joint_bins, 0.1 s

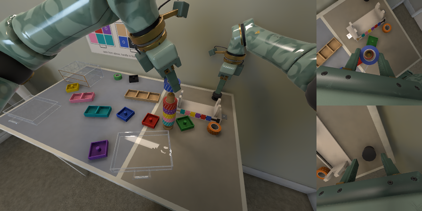R joints 116 13 -98 34 -117 112 -79, 726 -204 67, -1 0 -100, 90 -44 -1, 58. L joints 117 26 -69 106 -120 106 -11, 531 15 203, 22 -36 -90, -86 -50 -1, 44. Torso joints 138. Base. Head 8 45. Camera 247 11 389, 70 10 -70, 14 -99 0

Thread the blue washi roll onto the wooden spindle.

128 129 128 129 128 128 129 134 128 128 128 128 128 128 129 97 128 128 128 128 128 128
